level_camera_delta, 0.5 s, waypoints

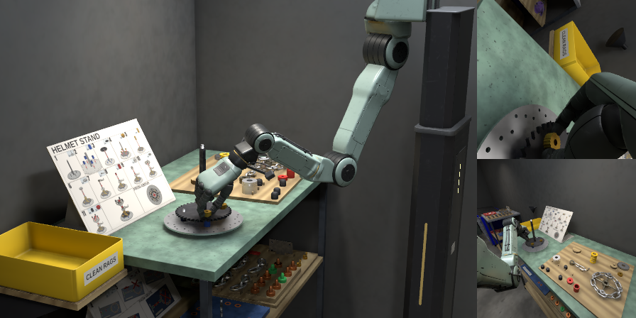R -92 698 1910, -29 91 30, -77 -4 -63, 8, tips 18 37 148, 21 75 149, 8 52 78, -13 50 70. Camera 763, 0 27 96, 100 0 0

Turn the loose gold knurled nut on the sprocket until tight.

R497500500500588500492t504516496i502487496m500501498r499502498
